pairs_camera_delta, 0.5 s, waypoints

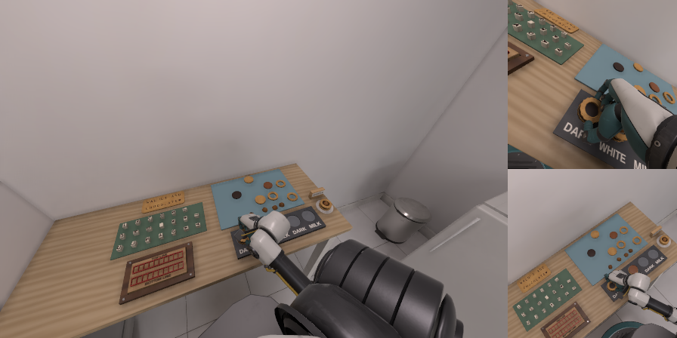R -40 266 668, -23 81 55, -42 -59 69, 31, tips 16 15 109, 16 78 109, 6 44 66, -10 42 58, -21 41 53. Base. Camera 661, 1 -76 -65

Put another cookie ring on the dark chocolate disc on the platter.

position x=-1 y=+0 z=+0 rotation rx=+0.0 ry=+0.0 rz=+0.1 grip=-2 thumb thumb_x=+0 thumb_y=+1 thumb_z=+0 index index_x=+0 index_y=-1 index_z=+0 middle middle_x=+0 middle_y=+0 middle_z=+0 ring ring_x=+0 ring_y=+0 ring_z=+0 little little_x=+1 little_y=+0 little_z=+1 | base forward=+0 left=+0 turn_left=+0.0
